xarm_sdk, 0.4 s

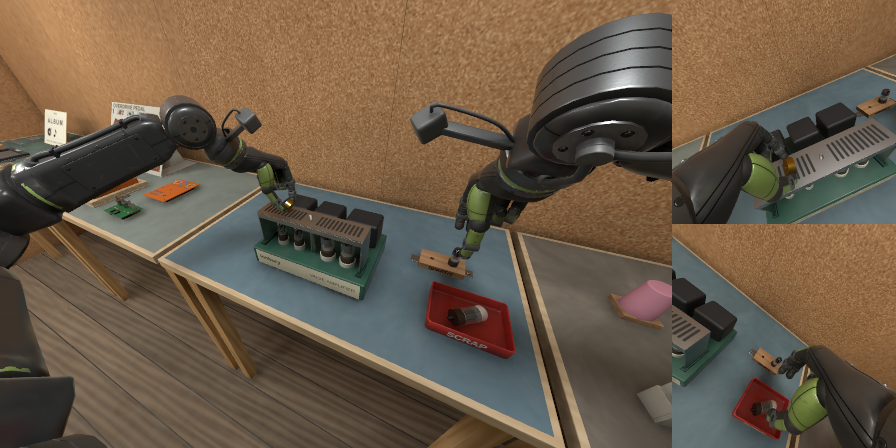R 409 -107 229, -1 0 -100, 98 -18 -1, 53, tips 15 13 124, 24 80 125, 7 81 125, -10 41 66, -21 39 59. L 497 233 187, -6 -33 -94, -98 18 0, 11, tips 15 -29 124, 15 -65 125, 6 -45 62, -11 -42 56, -22 -42 51. Camera 107 22 446, 78 19 -60, 24 -97 0
right.set_servo_cartesian([409.2, -107.4, 228.6, -179.6, 0.3, 79.6])
right.set_gripper_position(466)
right.move_thumb(15.0, 12.9, 124.2)
right.move_index(23.7, 80.4, 125.1)
right.move_middle(6.8, 80.6, 124.8)
right.move_ring(-9.9, 40.6, 65.6)
right.move_little(-21.3, 38.9, 59.3)
left.set_servo_cartesian([497.5, 232.6, 187.4, -179.8, -19.5, -100.6])
left.set_gripper_position(99)
left.move_thumb(15.2, -28.9, 124.1)
left.move_index(14.9, -65.4, 124.9)
left.move_middle(6.5, -44.6, 62.5)
left.move_ring(-10.5, -42.0, 56.2)
left.move_little(-22.0, -41.5, 51.2)

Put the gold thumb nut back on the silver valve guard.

right.set_servo_cartesian([409.1, -107.2, 228.6, -179.6, 0.3, 79.6])
right.set_gripper_position(467)
right.move_thumb(15.1, 12.6, 124.2)
right.move_index(23.6, 80.5, 125.1)
right.move_middle(6.7, 81.6, 124.7)
right.move_ring(-10.0, 40.5, 65.7)
right.move_little(-21.0, 38.9, 59.1)
left.set_servo_cartesian([497.2, 235.3, 183.7, -180.1, -36.8, -100.2])
left.set_gripper_position(0)
left.move_thumb(16.2, -42.4, 120.2)
left.move_index(17.4, -52.8, 121.4)
left.move_middle(6.5, -44.6, 62.4)
left.move_ring(-10.7, -42.2, 55.9)
left.move_little(-21.4, -41.1, 51.4)
